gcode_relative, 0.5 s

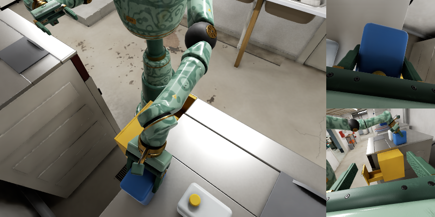R 401 -106 1330, 9 99 -7, 100 -9 -1, 110. L 637 495 1204, 50 5 -87, 9 -100 0, 80. Camera 680 640 1774, -39 -36 -85, -61 79 -5

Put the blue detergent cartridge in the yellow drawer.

T1 G91 G1 X0.4 Y0.1 Z-0.1
T2 G91 G1 X-32.7 Y-24.6 Z69.3 A0.1 B-0.3 C-0.4 S69.8
